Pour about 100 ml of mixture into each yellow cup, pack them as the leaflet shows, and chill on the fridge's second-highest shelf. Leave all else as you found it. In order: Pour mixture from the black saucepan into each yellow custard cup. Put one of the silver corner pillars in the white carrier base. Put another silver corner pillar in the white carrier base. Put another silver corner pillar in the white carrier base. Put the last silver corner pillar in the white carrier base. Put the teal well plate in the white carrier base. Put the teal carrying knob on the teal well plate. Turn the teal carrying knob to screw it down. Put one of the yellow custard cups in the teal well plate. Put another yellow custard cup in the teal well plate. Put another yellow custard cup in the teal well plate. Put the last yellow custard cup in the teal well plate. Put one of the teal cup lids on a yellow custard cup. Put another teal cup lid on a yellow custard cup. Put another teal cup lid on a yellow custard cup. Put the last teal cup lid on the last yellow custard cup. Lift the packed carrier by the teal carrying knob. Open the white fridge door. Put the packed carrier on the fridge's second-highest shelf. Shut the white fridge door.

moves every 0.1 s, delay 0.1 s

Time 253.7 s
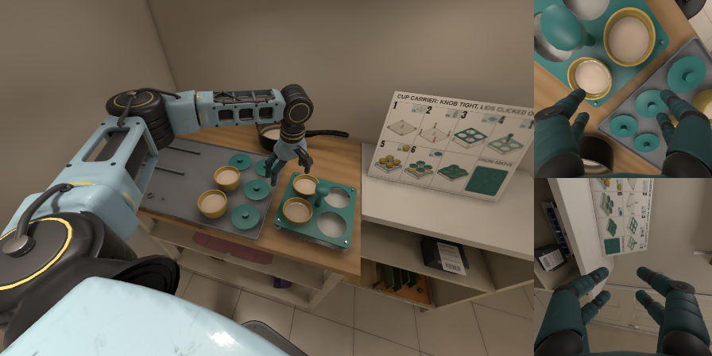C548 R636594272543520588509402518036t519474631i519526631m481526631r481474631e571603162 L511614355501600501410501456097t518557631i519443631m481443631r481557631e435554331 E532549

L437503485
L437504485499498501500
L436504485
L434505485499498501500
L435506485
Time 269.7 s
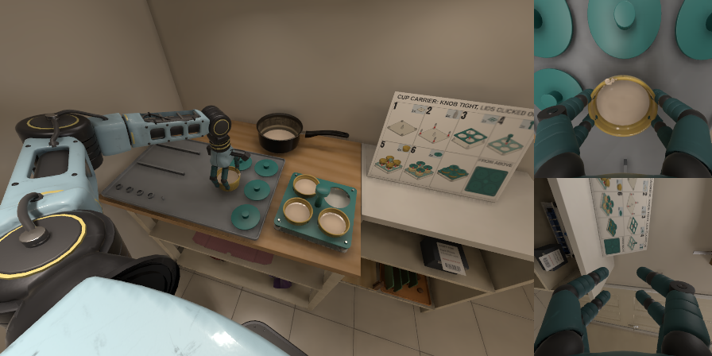C548 R636594272543520588509402518036t519474631i519526631m481526631r481474631e572603162 L466633370500600500472500404071t519543631i519456631m481456631r481544631e412557320 E532549

L501467499
L505458499500499500500
L512457499500497500500
L525466499500494500500
L538477498500492501500
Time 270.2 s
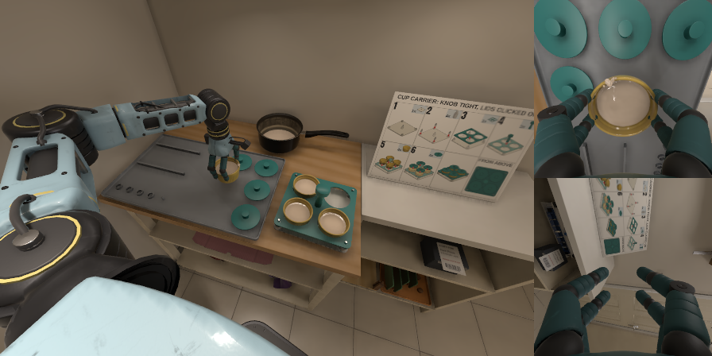C548 R636594272543520588509402518036t519474631i519526631m481526631r481474631e572603162 L468621370500600500473501404071t519543631i519456631m481456631r481544631e411555319 E532549

L551488498500490501500
L558494498500489500500e540500523
L562498498500488499500e546499523
L562498497500488499500
L562498497501488500500
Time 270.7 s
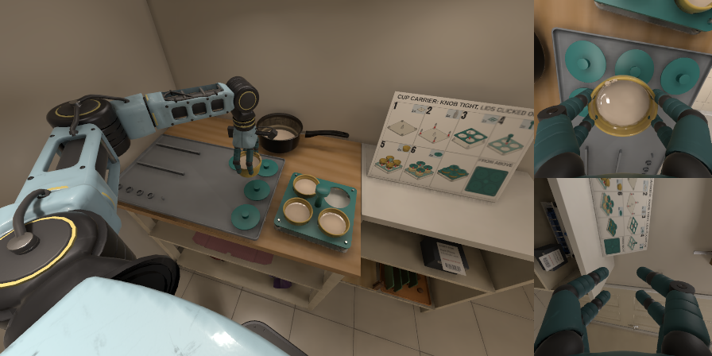C548 R636594272543520588509402518036t519474631i519526631m481526631r481474631e571603162 L491615370500600500489500401071t519543631i519456631m481456631r481544631e429555329 E532549

L562498497501488500500
L562499498501487500500
L562499498501487499500
L563499497501487499500
L563498497501488499500
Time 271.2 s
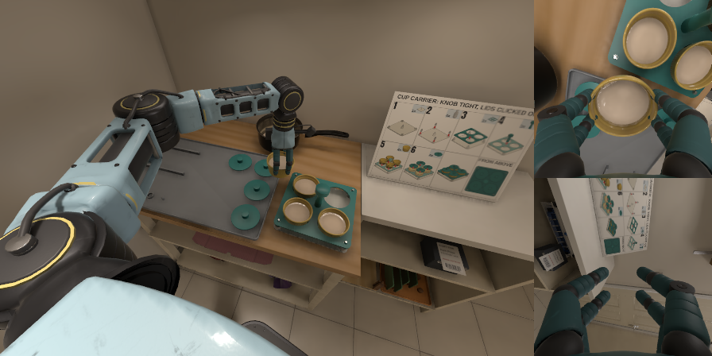C548 R636594272543520588509402518036t519474631i519526631m481526631r481474631e571603162 L514615370499600499506500400071t519543631i519456631m481456631r481544631e448556333 E532549

L563498495501488499500e565499493
L561498493501488499500e566498488
L557499488501488499500e561497484
L552498484501488499500
L546498478501489499500
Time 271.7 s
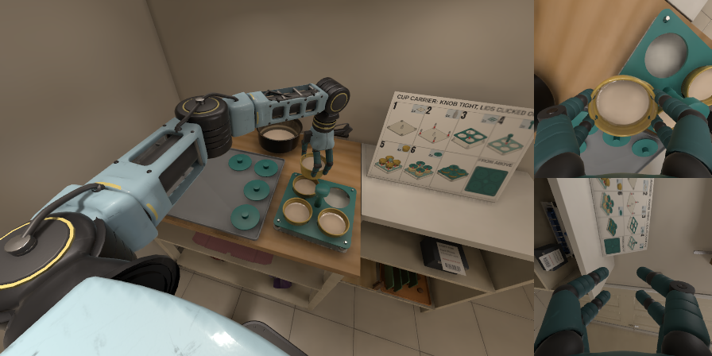C548 R636595272543520588509402518036t519474631i519526631m481526631r481474631e571603162 L543615367499600499526499403071t519543631i519456631m481456631r481544631e479556329 E532549

L540499472501490499500
L530501466501490499500
L521504464501491500500
L510511470501493500500
L503520479
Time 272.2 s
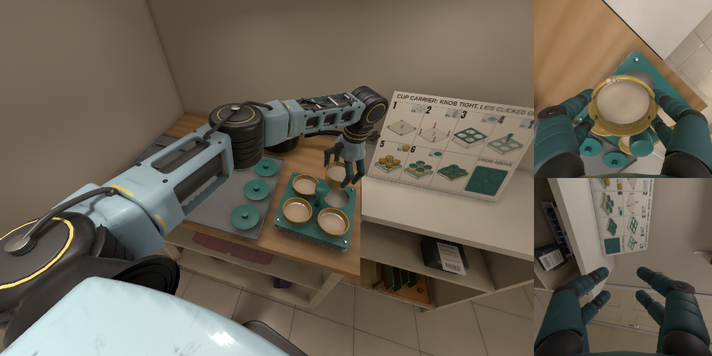C548 R636594272543520588509402518036t519474631i519526631m481526631r481474631e571603162 L557616356500600500539500408071t519543631i519456631m481456631r481544631e487556325 E532549

L498526489
L497529495t499486500i501521498m501521499r501480499
L497527498i501521498m501521499r501480499
L497525499i501521498m501521499r501480499
L498520499t499486499i501521498m501521498r501480498
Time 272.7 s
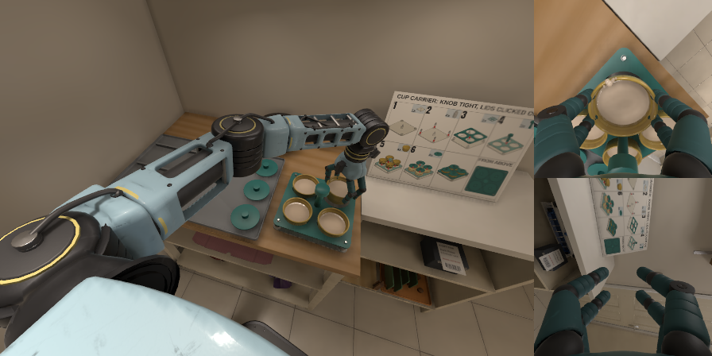C548 R636594272543520588509402518036t519474631i519526631m481526631r481474631e571603162 L559626351499600500542501409071t519543631i519456631m481456631r481544631e487562324 E532549

L498515499i501521498m501521498r501480498
L498509499i501521498m501521498r501480498
Li501521498m501521498r501480498
Li501521498m501521498r501480498
Li501521498m501521498r501480498
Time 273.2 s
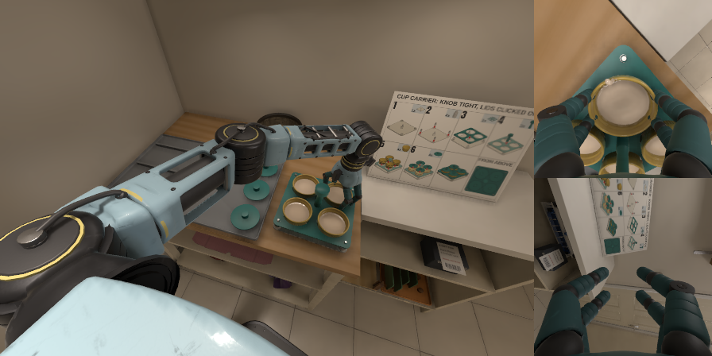C548 R636594272543520588509402518036t519474631i519526631m481526631r481474631e571603162 L558633351500600500542500409071t518543631i519456631m481456631r481544631e488565323 E532549

Li501521498m501521498r501480498
Li501521498m501521498r501480498
Li501521498m501521498r501480498
Li501521498m501521498r501480498
L497498500i501521498m501521498r501480498
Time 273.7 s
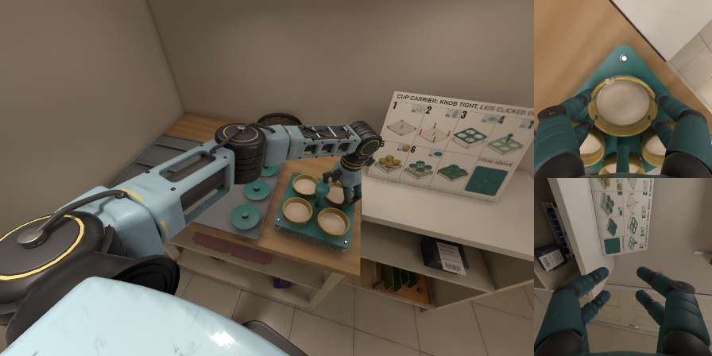C548 R636594272543520588509402518036t519474631i519526631m481526631r481474631e571603162 L558633351500600500542500409071t518543631i519456631m481456631r481544631e488565323 E532549

Li501521498m501521498r501480498
Li501521498m501521498r501480498
Li501521498m501521498r501480498
Li501521498m501521498r501480498
Li501521498m501521498r501480498
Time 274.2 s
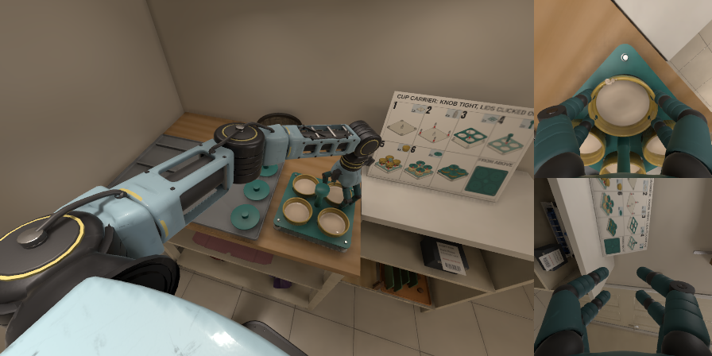C548 R636594272543520588509402518036t519474631i519526631m481526631r481474631e571603162 L558633351500600500542500409071t518543631i519456631m481456631r481544631e487565323 E532549

Li501521498m501521498r501480498
Li501521498m501521498r501480498
Li501521498m501521498r501480498
L499500500t500490500i501515500m501515500r501486500
Lt500497500i500504500m500504500r500496500
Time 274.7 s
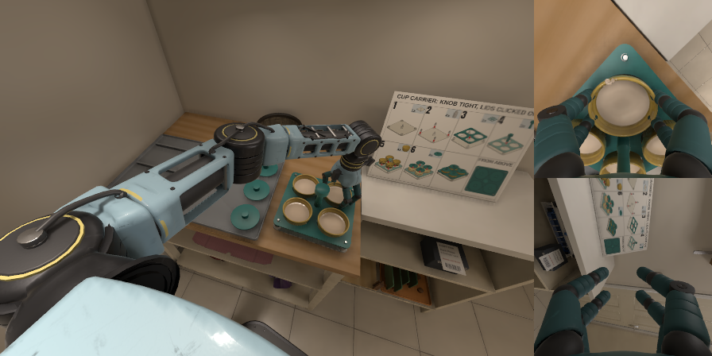C548 R636594272543520588509402518036t519474631i519526631m481526631r481474631e571603162 L558633351500600500542501409071t518543631i519456631m481456631r481544631e487565323 E532549

Lt500501500i500499500m500499500r500501500
Lt500503500i500497500m500497500r500503500
Lt500506500i500495500m500495500r500505500
Lt500511500i500490500m500490500r500510500
L498499499t500509500i500492500m500492500
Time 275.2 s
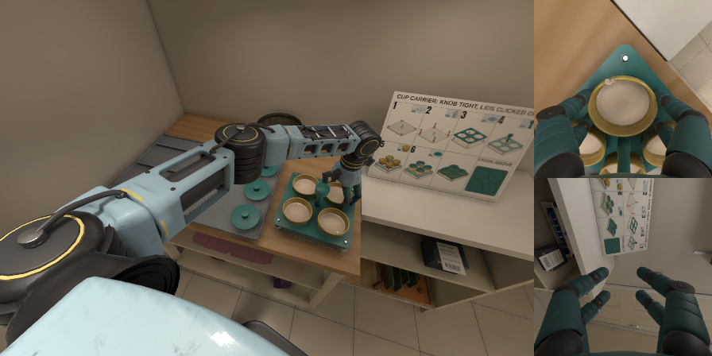C548 R636594272543520588509402518036t519474631i519526631m481526631r481474631e571603162 L558633351500600500542500409078t519547631i519453631m481453631r481547631e488565323 E532549

Lt500505500i500495500m500495500r500505500
L498498499m500499500
L499495500t500499500
L499489500e500493501
L499479500e499487503
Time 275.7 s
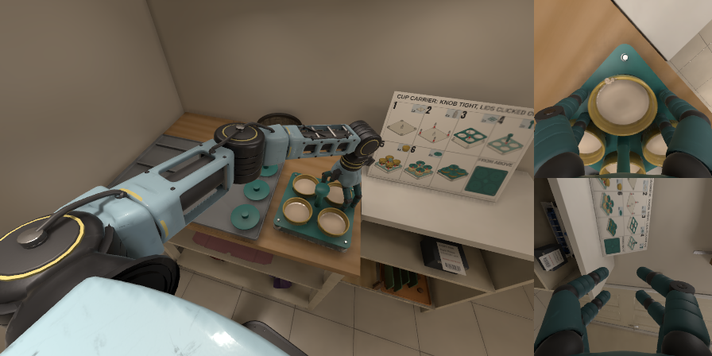C548 R636594272543520588509402518036t519474631i519526631m481526631r481474631e571603162 L558633351500600500542501409093t519555631i519446631m481445631r481554631e487565323 E532549

L498469499
L498458499
L497451500t500492500i500506500m500506500r500494500
L490452504t500488500i500511500m500511500r500489500
L481460510499502500500t500488500i500511500m500511500r500489500
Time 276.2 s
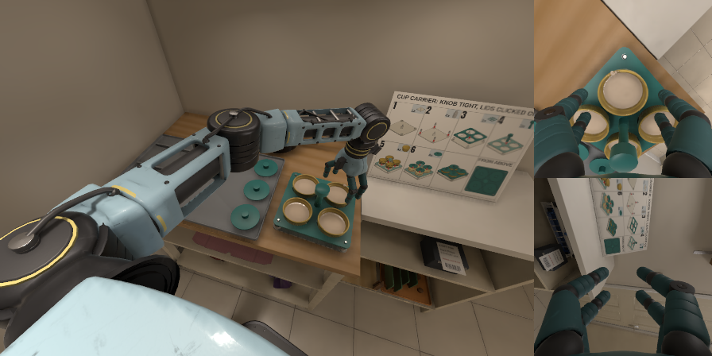C548 R636594272543520588509402518036t519474631i519526631m481526631r481474631e571603162 L558617351500600501542501409087t519551631i519448631m481448631r481552631e485556326 E532549

L467476518499504500500t500488500i500511500m500511500r500489500
L454490526499506500500t500488500i500511500m500511500r500489500e463494516
L446499531500507500500t500488500i500511500m500511500r500489500e455498515
L443502533500507500500t500495500i500511500m500511500r500489500e456498513
L442503533500507501500t500495500i500506500m500506500r500494500
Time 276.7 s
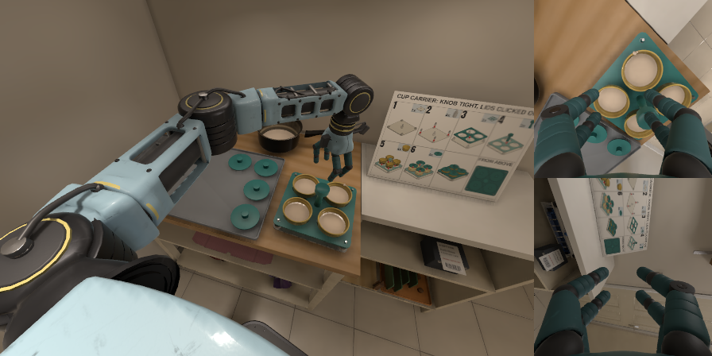C548 R636594272543520588509402518036t519474631i519526631m481526631r481474631e571603162 L542609361501600501535500406052t519532631i519464631m481464631r481536631e468553332 E532549

L442503533500507501500t500497500i500505500m500505500r500495500
L442503533500507501500i500503499m500503499r500497499
L442503533500507500500t500494499i500510498m500510498r500490498
L442506533500507500500t500497499i500505499m500505499r500495499
L445509532500506500500t500492499i500512498m500512498r500489498
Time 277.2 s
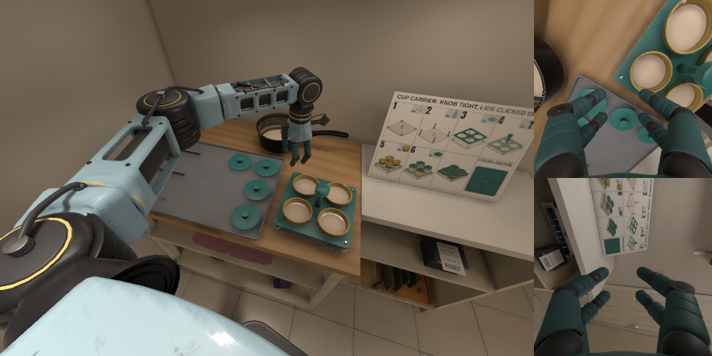C548 R636594272543520588509402518036t519474631i519526631m481526631r481474631e571603162 L518611375500600501525500403037t519526631i519473631m481473631r481527630e451555334 E532549

L451514529500506501500t500502501i500498501m500498501r500502501e480503499
L458518526500505501500e487503499
L466521521500504501500t500505501i500494501
L473521516500503500500
L481517511500502500500
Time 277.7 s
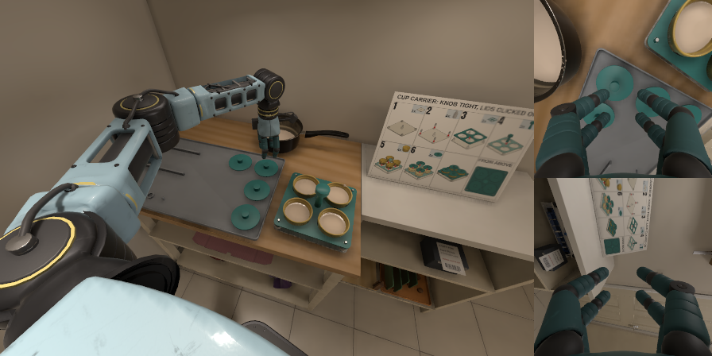C548 R636595272543520588509402518036t519474631i519526631m481526631r481474631e571603162 L499618387500600500518500402038t519527631i519473631m481473631r481527631e444557333 E532549

L487511507501502500500r500501500
hold
L497502501
hold
hold
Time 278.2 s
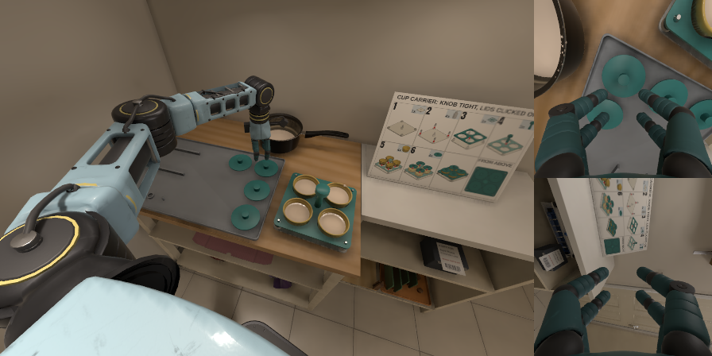C548 R636595272543520588509402518036t519474631i519526631m481526631r481474631e571603162 L495622389500600500515500401039t519528631i519472631m481473631r481528631e443558333 E532549

L500499499
hold
hold
L501499498
hold
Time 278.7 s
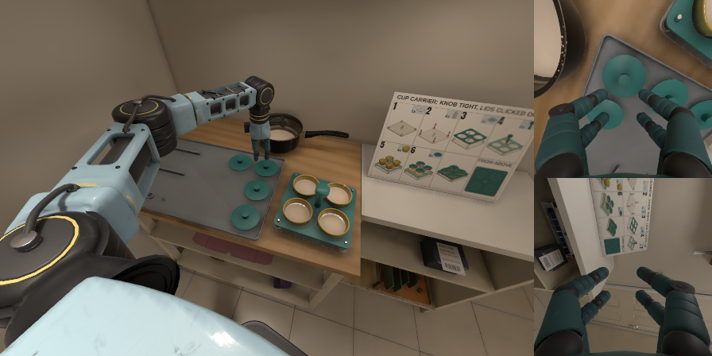C548 R636595272543520588509402518036t519474631i519526631m481526631r481474631e571603162 L495622389500600500515500401039t519528631i519472631m481473631r481528631e443558333 E532549

hold
L500499499
hold
hold
L500503499
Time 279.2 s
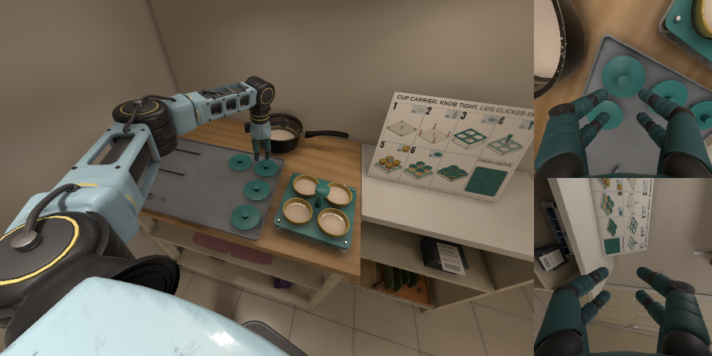C548 R636595272543520588509402518036t519474631i519526631m481526631r481474631e571603162 L495622389500600500515500401039t519528631i519472631m481473631r481528631e443558333 E532549

L500509499
L500519499
L500526499
L500530499
L499529499
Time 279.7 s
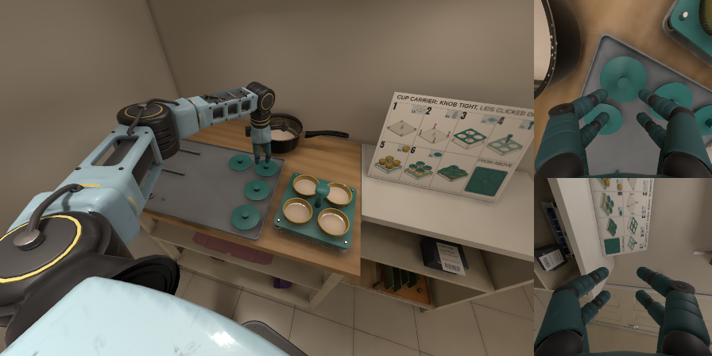C548 R636595272543520588509402518036t519474631i519526631m481526631r481474631e571603162 L495628389500600500515500401040t519528631i519472631m481472631r481528631e445561333 E532549

L499526498
L500521499
L500513499
hold
hold
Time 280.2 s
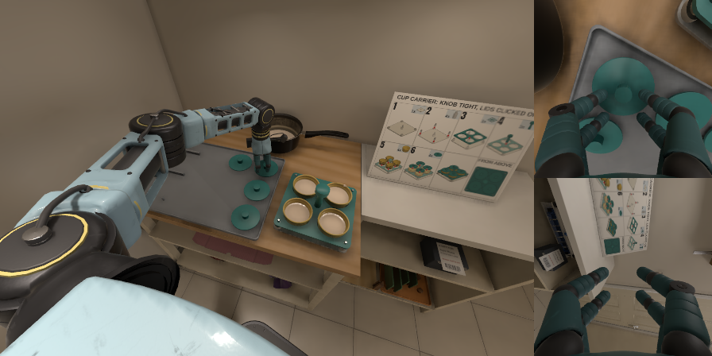C548 R636595272543520588509402518036t519474631i519526631m481526631r481474631e571603162 L496638389500600500516500401040t519528631i519472631m481472631r481528631e447565332 E532549

Lt500494500i500505500m500505500r500495500
hold
L499500499m500505500r500495500
Lt500494500i500505500m500505500r500495500
Lt500494500i500505500m500505500r500495500
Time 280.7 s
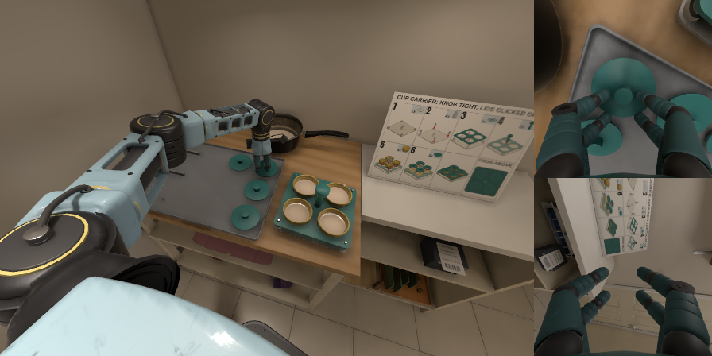C548 R636595272543520588509402518036t519474631i519526631m481526631r481474631e571603162 L496639389500600500515500401030t519522631i519476631m481477631r481524631e447565332 E532549

Lt500494500i500505500m500505500r500495500
Lt500494500i500505500m500505500r500495500
Lt500499500i500500501m500505500r500495500
Li500499500m500505500r500495500
Lm500505500r500495500
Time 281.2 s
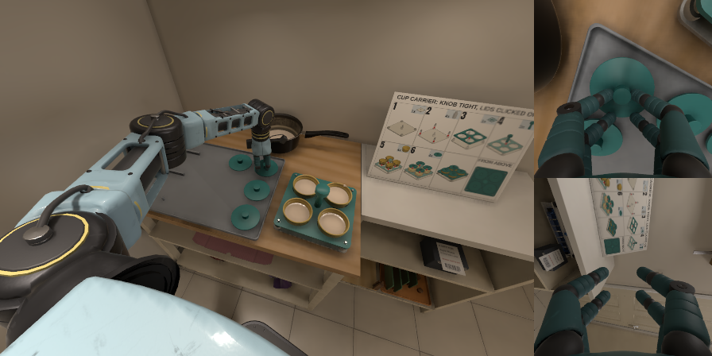C548 R636595272543520588509402518036t519474631i519526631m481526631r481474631e571603162 L495639389500600500515500401021t519517632i519480632m481484631r481516631e447566332 E532549

Li500500499m500505500r500495500
Lm500505500r500495500
Lm500505500r500495500
Lm500505500r500495500
Lm500505500r500495500
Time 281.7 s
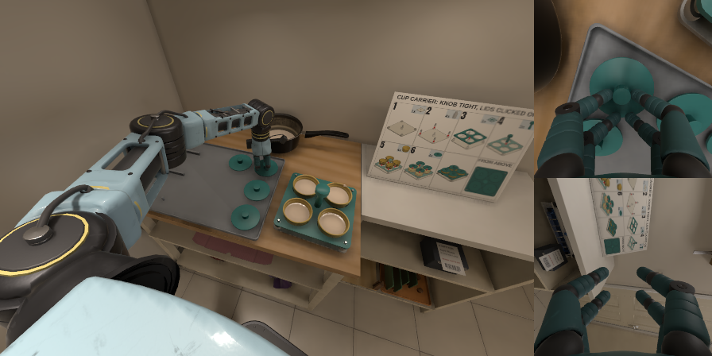C548 R636595272543520588509402518036t519474631i519526631m481526631r481474631e571603162 L495639389500600500515500401022t519517632i519479631m481491631r481509631e447566332 E532549

Lt500498499i500501499m500502499r500499499
Lt500488495i500516494m500514492r500486492
Lt500479490i500530486m500527482r500473482
Lt500475487i500538479m500533475r500466475
Lr500468476
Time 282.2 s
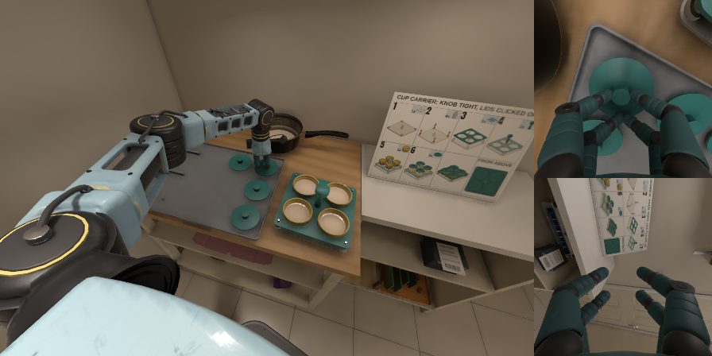C548 R636595272543520588509402518036t519474631i519526631m481526631r481474631e571603162 L495639389500600500515500401017t519514630i519481630m481495630r481505630e447566332 E532549

L500498499
L500494499
L500487499
L499476499
L499469499
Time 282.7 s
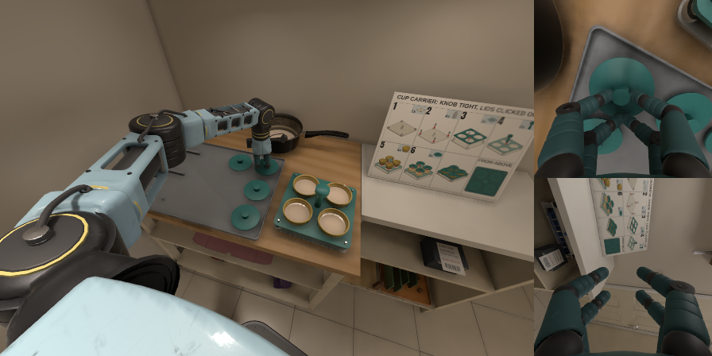C548 R636595272543520588509402518036t519474631i519526631m481526631r481474631e571603162 L496637389500600500515500401016t519514630i519481630m481495630r481505629e446564332 E532549

L499469499e495484502
L500476499e497488501
L499486499
L499493499499500500500
hold
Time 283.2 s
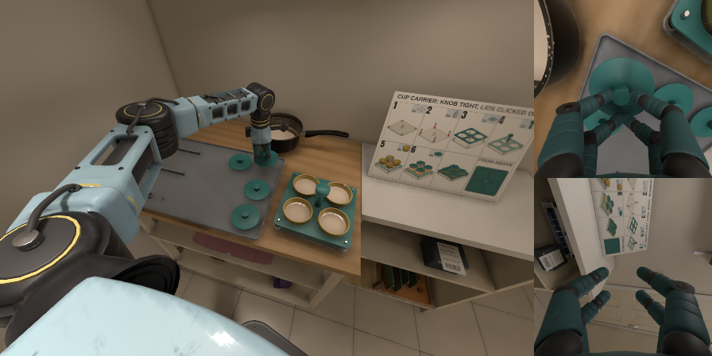C548 R636594272543520588509402518036t519474631i519526631m481526631r481474631e571603162 L495626389500600501515501401016t519514630i519481630m481495630r481505629e444559333 E532549

hold
hold
L500500499
L500499499
L500495499
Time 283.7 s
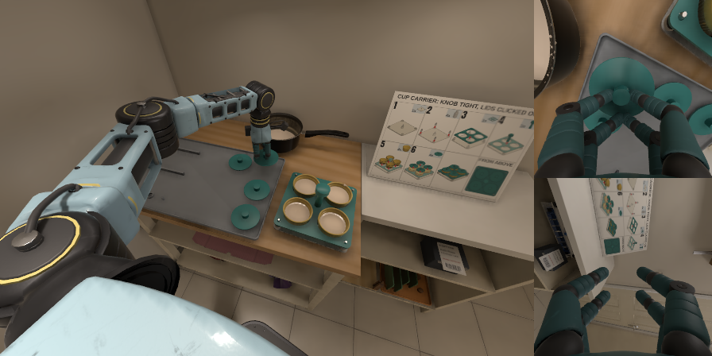C548 R636594272543520588509402518036t519474631i519526631m481526631r481474631e571603162 L495626389500600500515500401016t519514630i519481630m481495630r481505629e444559333 E532549

L500490499
L501482499
L505476497
L517476491500498500500
L531481485500496500500
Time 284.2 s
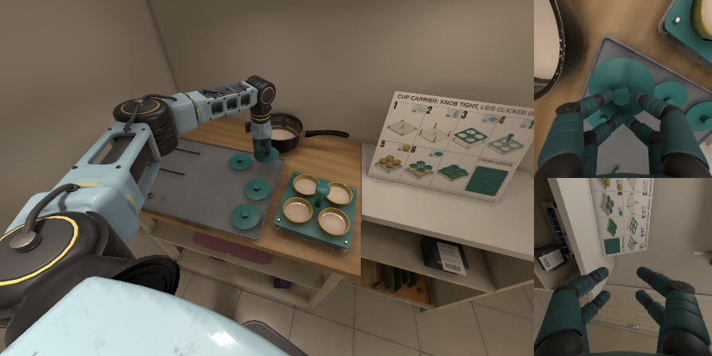C548 R636594272543520588509402518036t519474631i519526631m481526631r481474631e571603162 L496620389500600500516500401016t519514630i519481630m481495630r481505629e444557333 E532549

L544488480500495500500
L551494477500494500500e532497502
L554498475500494500500e535499500
L554500474500494500500e538498499
L555500474500494500500
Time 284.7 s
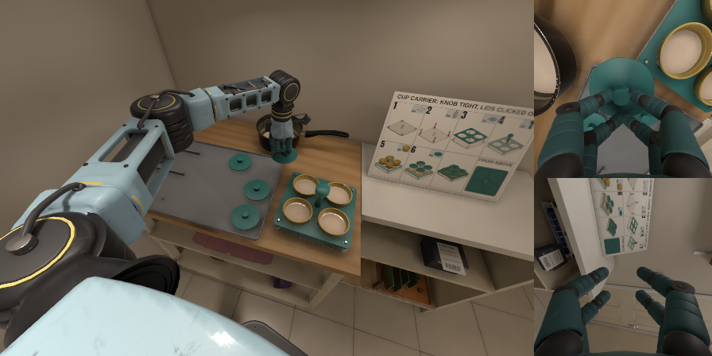C548 R636595272543520588509402518036t519474631i519526631m481526631r481474631e571603162 L516616380500600500523500403016t519514630i519481630m481495630r481505629e457556334 E532549

L555499474500494499500
L556498474500494499500
L555499474500494499500
L552499475501494500500
L548499476501494500500
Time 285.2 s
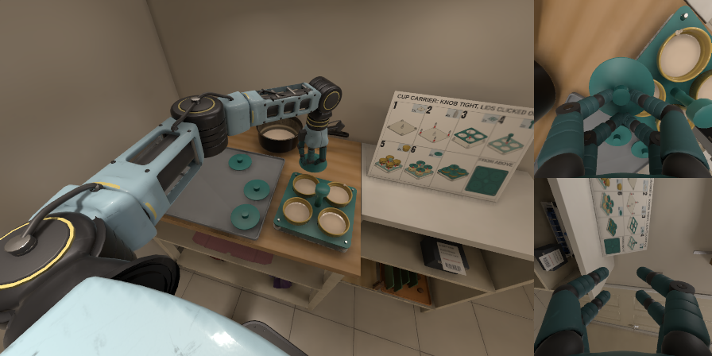C548 R636594272543520588509402518036t519474631i519526631m481526631r481474631e571603162 L540616370500600499532499405016t519514630i519481630m481495630r481505629e476557330 E532549

L541499474501495499500
L533500470500495499500
L520501463500495499500e504500497
L509503459500495500500e492499503
L500508464
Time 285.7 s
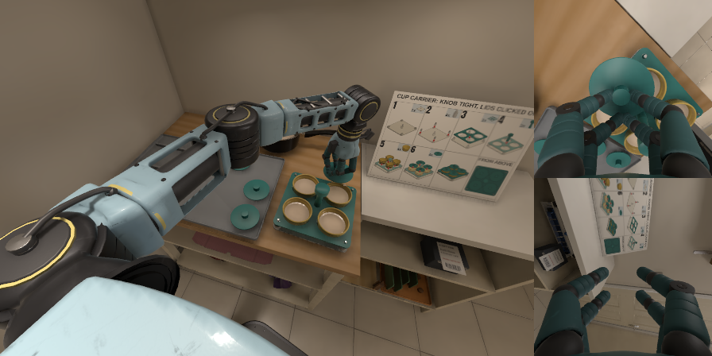C548 R636594272543520588509402518036t519474631i519526631m481526631r481474631e571603162 L555616359500600500539500408016t519514630i519481630m481495630r481505629e485557326 E532549

L495514473500498500500
L494519485
L495522493
L497519498
L498515499
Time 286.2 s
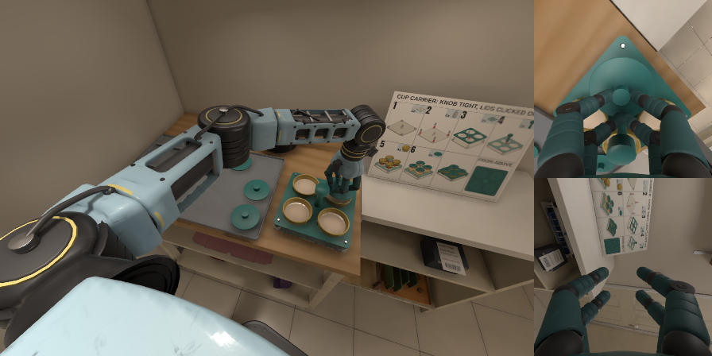C548 R636594272543520588509402518036t519474631i519526631m481526631r481474631e571603162 L554623349500600500542501409016t519514630i519481630m481495630r481505629e481560327 E532549

L498508499t500478489i500537478
hold
hold
hold
hold
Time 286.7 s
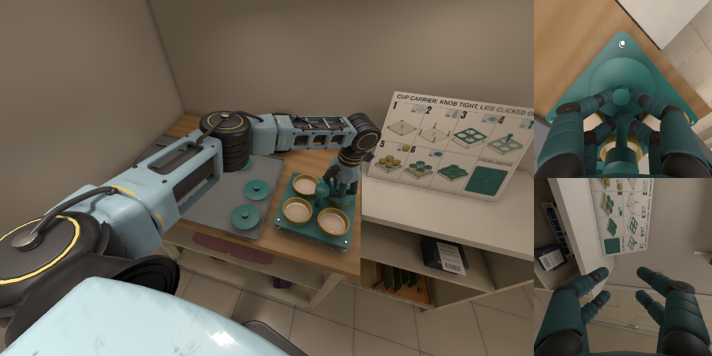C548 R636594272543520588509402518036t519474631i519526631m481526631r481474631e571603162 L554626348500600500542500409016t519514630i519481630m481495630r481505629e481561327 E532549

hold
L498500500
hold
hold
hold
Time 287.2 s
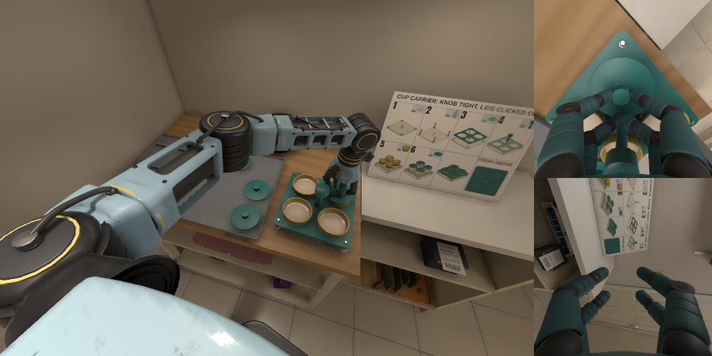C548 R636594272543520588509402518036t519474631i519526631m481526631r481474631e571603162 L554627349500600500542500409016t519514630i519481630m481495630r481505629e481561327 E532549

L498500500
L498502500
L498505500
L498507500
L498510500
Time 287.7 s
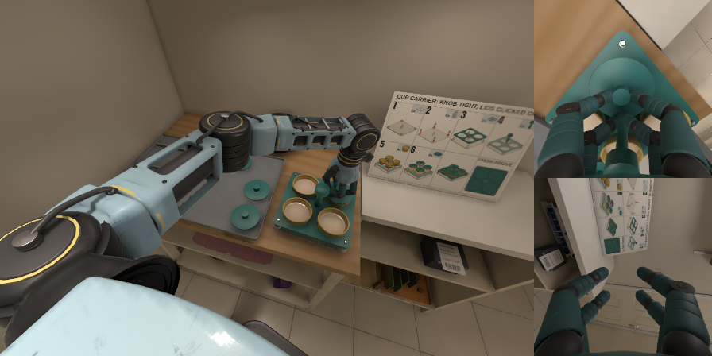C548 R636594272543520588509402518036t519474631i519526631m481526631r481474631e571603162 L554627349500600500542500409016t519514630i519482630m481495630r481505629e481562328 E532549

L498512500
L498514500
L498513500t500476488i500535480
hold
hold
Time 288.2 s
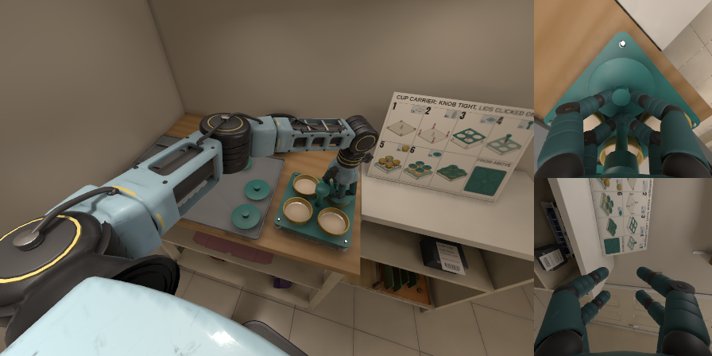C548 R636594273543520588509402518036t519474631i519526631m481526631r481474631e572604164 L555628350501600501542501409016t519514630i519482630m481495630r481505629e482563329 E532549

hold
hold
hold
hold
L498509501
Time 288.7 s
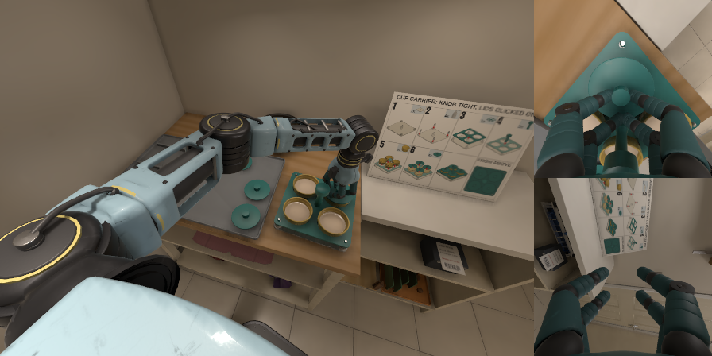C548 R636594273543520588509402518036t519474631i519526631m481526631r481474631e572604164 L555628350501600501542501409016t519513629i519481630m481495630r481505629e482562329 E532549

L498505500t500482492i500528487m500525484r500475484
L498502500t500494498i500510497m500509496r500491496
L498500500t500501500i500499500m500499500r500501500
Lt500503500i500497500m500497500r500503500
L498499500t500505500i500495500m500495500r500505500
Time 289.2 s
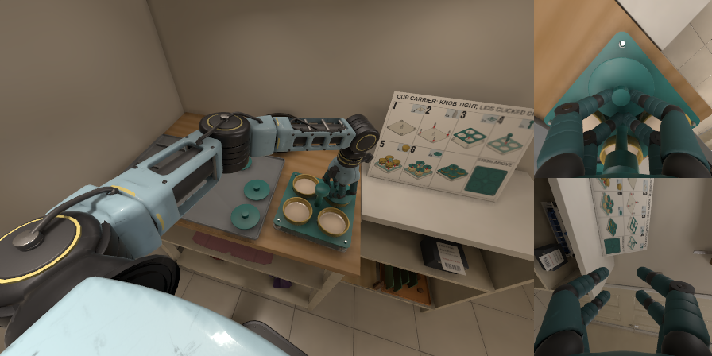C548 R636594272543520588509402518036t519474631i519526631m481526631r481474631e571603163 L554627349500600501542500409019t519515630i519480630m481494630r481507630e481562328 E532549

L498496500t500511501i500489501m500484501r500516501
L498490500t500513501i500488501m500484501r500516501
L498478499t500507501i500494501m500486501
L498468499t500504500i500498500m500490500r500510500
L494459498500501500500t500501500i500503500m500493500e493479505
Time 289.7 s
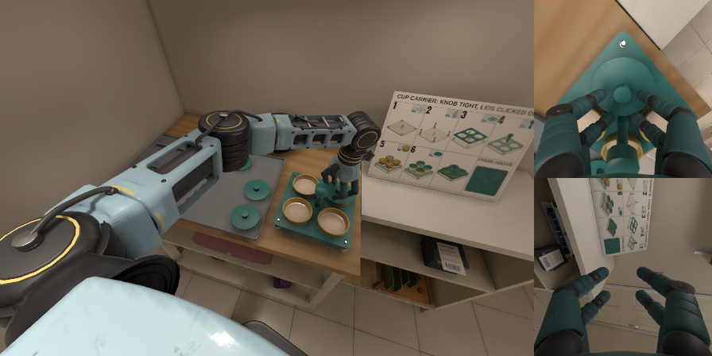C548 R636594272543520588509402518036t519474631i519526631m481526631r481474631e571603162 L554624349500600500542500409042t519527631i519469631m481479631r481522631e481561328 E532549

L487457498500503500500
L470467496500508500500
L453482493499512500500r500501500
L439495492499516500500
L432500491499517500500
